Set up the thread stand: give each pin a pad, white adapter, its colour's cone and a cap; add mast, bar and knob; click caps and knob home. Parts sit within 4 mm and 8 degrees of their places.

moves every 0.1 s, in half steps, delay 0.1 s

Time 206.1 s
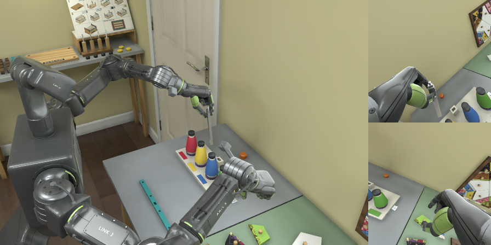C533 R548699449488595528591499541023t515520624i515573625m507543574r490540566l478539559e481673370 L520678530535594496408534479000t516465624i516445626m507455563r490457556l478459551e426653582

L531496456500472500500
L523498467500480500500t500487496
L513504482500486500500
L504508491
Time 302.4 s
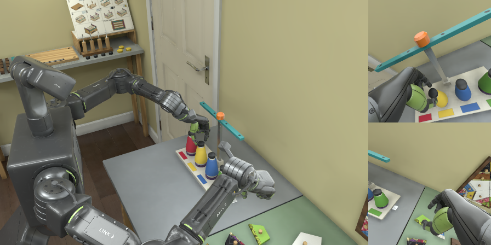C533 R547699449487595529591499542019t515523624i515570625m506544574r490540566l478539559e481676371 L513712535511598486420500440019t514478624i515431626m507456566r490459559l478459553e430667581

L515482417m499500506r500501504l501502503
L514494407t500499500m500500505r500500504l501502503e558490443
L511508422m500500502r500499503l501501503
L506514450m500500502r500500502
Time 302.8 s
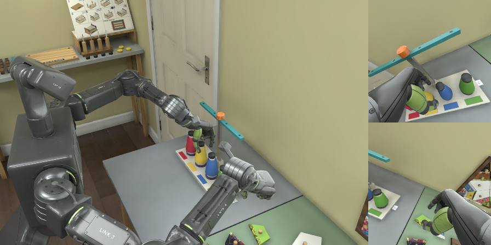C533 R548699449487595529591500542019t515523624i515570625m506544574r490540566l478539559e481676371 L516709518511598486420500440027t514482624i515424626m506456572r490460564l479461557e440665572

L502520477500500500500m500501502r500500502l500500502
L499522494
L494530501
L496538499
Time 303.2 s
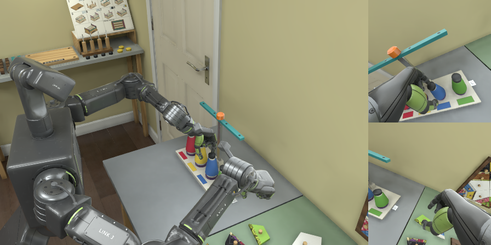C533 R547698449488595529591499542019t515523624i515570625m506544574r490540566l478539559e481676371 L517711513512598487420502440026t514482625i515424625m506457574r490460566l479461559e444666567

L496538499
hold
hold
hold
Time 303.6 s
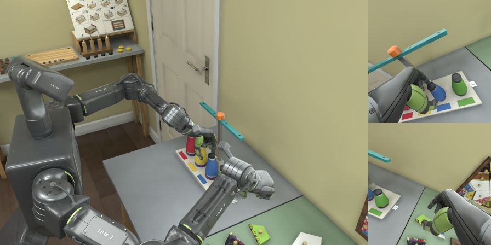C533 R547699449488595529591499542019t515523624i515570625m506544574r490540566l478539559e481676372 L517712513514598488420504440026t514482625i514424625m506457574r490460566l479461559e444667567

Li501501501
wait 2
L496542499
L494548498
L494550498
hold
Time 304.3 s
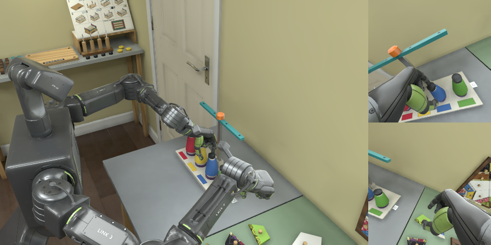C533 R547698449488595529591499542019t515523624i515570625m506544574r490540566l478539559e481676372 L517712513516598488420506440026t514482625i515425625m506457574r490460566l479461559e444667567

Li502499502
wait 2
L494524498
L496502499
L507492505
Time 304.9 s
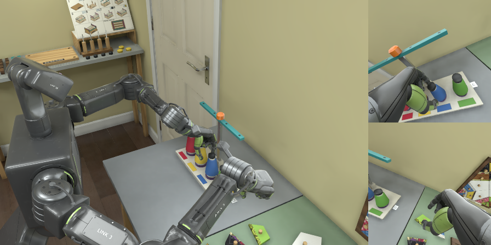C533 R547698449488595529591499542019t515523624i515570625m506544574r490540566l478539559e481676371 L517712513515598489420505440026t514482625i516424626m506457574r490460566l479461559e444667567

L515488510
L519492518e500492500
L519504521i499500499
L513518516
